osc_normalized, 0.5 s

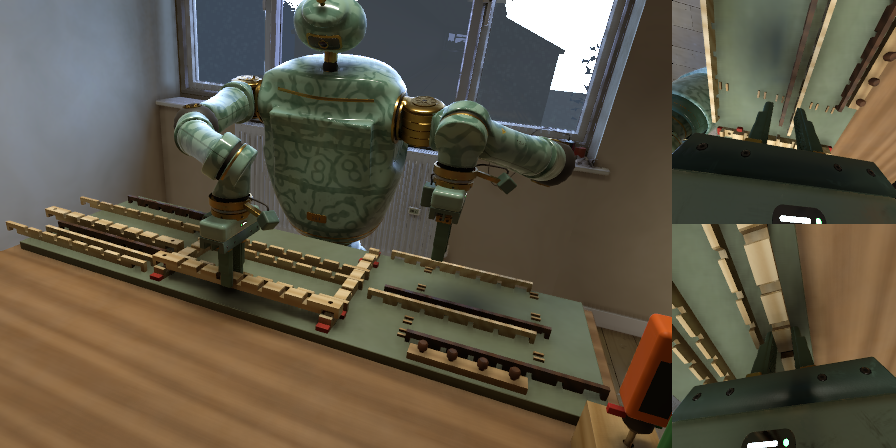R 621 31 830, 0 0 -100, 100 -1 0, 21. L 479 365 905, 0 0 -100, 100 0 0, 30. Base. Camera 1196 416 1231, -87 -30 -39, -36 93 8

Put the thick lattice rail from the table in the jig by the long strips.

[-0.001, 0.000, -0.078, 0.000, 0.000, 0.000, 1.00, 0.000, 0.000, 0.000, 0.000, 0.000, 0.000, 0.45, 0.000, 0.000, 0.000]
